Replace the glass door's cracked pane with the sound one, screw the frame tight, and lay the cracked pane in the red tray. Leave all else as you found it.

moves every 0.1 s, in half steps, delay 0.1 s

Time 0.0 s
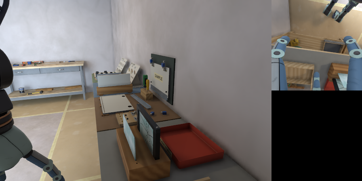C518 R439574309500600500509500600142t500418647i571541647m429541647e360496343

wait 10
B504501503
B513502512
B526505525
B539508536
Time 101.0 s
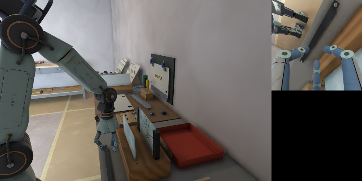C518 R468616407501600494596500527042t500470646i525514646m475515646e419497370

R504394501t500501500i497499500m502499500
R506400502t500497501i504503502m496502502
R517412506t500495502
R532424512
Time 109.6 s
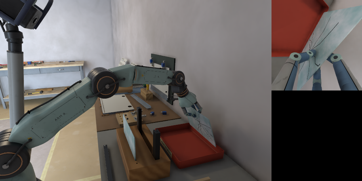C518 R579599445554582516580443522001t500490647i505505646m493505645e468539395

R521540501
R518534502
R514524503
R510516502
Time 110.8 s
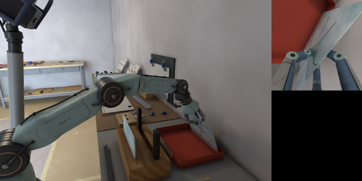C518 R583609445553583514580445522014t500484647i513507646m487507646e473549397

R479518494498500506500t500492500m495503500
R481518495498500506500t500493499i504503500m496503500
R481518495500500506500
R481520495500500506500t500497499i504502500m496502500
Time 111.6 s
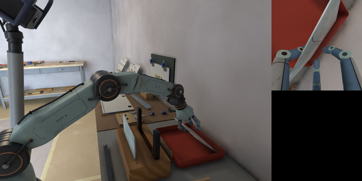C518 R574617443547587513584451523041t500467646i524513647m477513647e470542395

R479528492499500508500
R479532492t500498500i504503500m496503500
R481534493498500506500t500499500
R482532496498500506500t500497500i504502500m496503500
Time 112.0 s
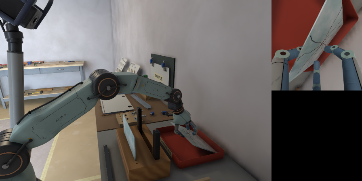C518 R569624441543589512586455524049t500465646i528516647m473516647e469541395

R486534497498500506500
R490532498498500506500t500496500i504502500m496502500
R492530497498500506500
R492528497498500506500t500496500i504502500m496502500
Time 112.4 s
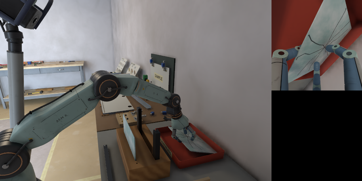C518 R567631441540591511588459524058t500461646i531518647m469518647e470542395

R494524498
R498516499500500504500t500496500i504502500m496502500
R500506500
R500502500499500504500i503502500m497501500
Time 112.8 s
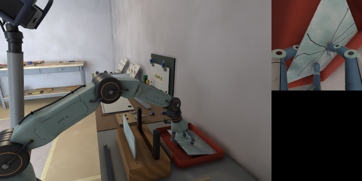C518 R566636440537592511589461524067t500456646i535520647m465521647e471545396

R498500499498500506500m497501500
R494500500498500506500m497501500
R491500497498500506500
R491500497497500508500i502500500m497501500
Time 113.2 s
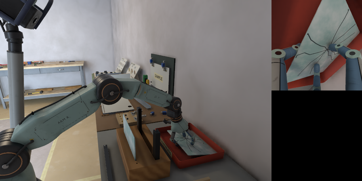C518 R565636440535593509590464525072t500454646i537522647m462522647e471546396

R491500497499500508500m499500500
R490500498499500508500t500501500i502501500m499501500
R491500497497500508500
R492500499498500506500
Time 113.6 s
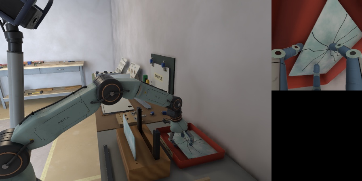C518 R563636439530595508592469525074t500453647i539522647m461522647e471546396

hold
R498500499499500502500
hold
hold
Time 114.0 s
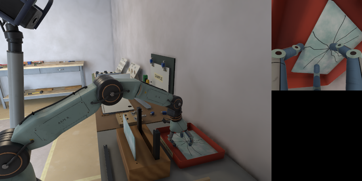C518 R562636439527596507592472526074t500455647i539523647m461523647e472547396

R500490500
R500476500
R498456499
R496440499499500502500t500506500i495497500m505497500
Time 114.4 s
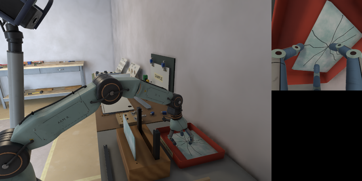C518 R562633439527596507592472526074t500455647i539523647m461523647e471546396

R488424498498500506500t500512500i490494500m510494500
R477416494497500509500t500512500i490494500m510494500
R467410490497500514500t500511500i490494500m510494500
R462408486496500518500t500504499i495497499m505497499
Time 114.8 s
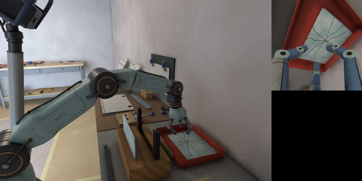C518 R558616438523597506594476526053t500466647i530517647m469518647e468539395

R461406485495500519500t500503500i497498500m503498500
R458406487493500519500t500504499i495497499m505497499
R452414485494500517500t500510497i489494496m511494496
R447424483496500516500t500502499i497499499m503499499
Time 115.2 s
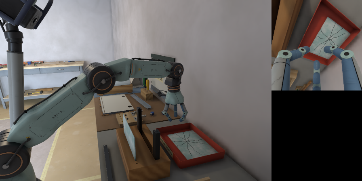C518 R548596435510599502596489527040t500472646i524514646m475514646e465534393

R437436479497500514500t500497501i503502501m497502501
R429452478496500511500
R418468474
R410480471499498504500
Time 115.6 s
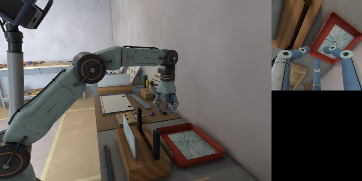C518 R534583431502600500596498527040t500472646i524514646m475514646e458524390

R403490468
R401498468
R399504467
R401510468
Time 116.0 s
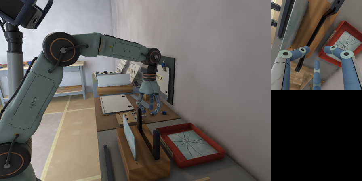C518 R513582424502600500596498528042t500471646i525515646m475515646e440507381

R405522469
R414532473
R437528479
R460520487
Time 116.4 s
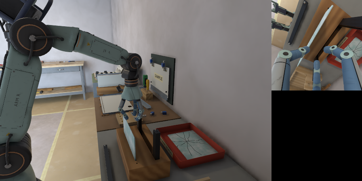C518 R494587418502600500596498528042t500471646i525515646m475515646e425499372

R481510493
hold
hold
hold
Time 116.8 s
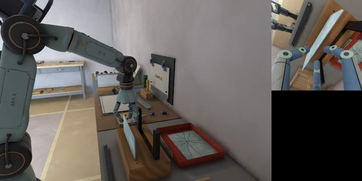C518 R490588416501600500596499528042t500471646i525515646m475515646e421497370

R501512503499500502500
R503524503
R503536503
R501544503501500503500t500504500i497498500m503498500
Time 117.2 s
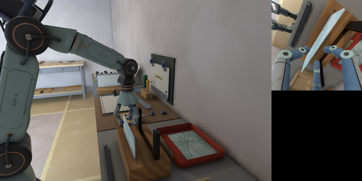C518 R490592417500600500596500528042t500471646i525515646m475515646e423498371

R501546503
R500544500t500504500i497498500m503498500
R498536499t500504500i497498500m503498500
R500526500t500504500i497498500m503498500
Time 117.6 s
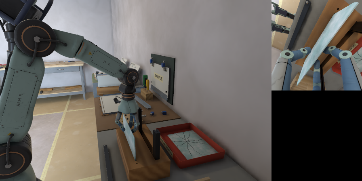C518 R490602417499600500596501528034t500475646i522513646m478513646e426499373

R500514500t500504500i496498500m503498500
Rt500504500i496498500m503498500
R500500500t500504500i496498500m503498500
Rt500504500i496498500m504498500
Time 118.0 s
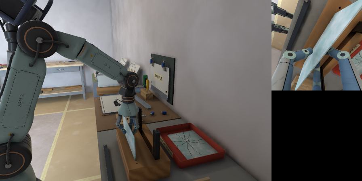C518 R490604417499600500596501528025t500481646i518511646m481511646e428500374

Rt500504500i496498500
Rt500504500i496498500m504498500
Rt500504500i496498500m504498500
Rt500504500i496498500m504498500
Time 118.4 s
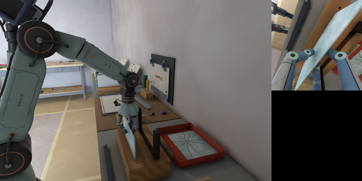C518 R490604417499600500596501528015t500486646i514508646m485509646e428500374

Rt500504500i496497500m504498500
Rt500504500i496497500m504498500
Rt500499500i496497500m504498500
Ri495497500m504497500
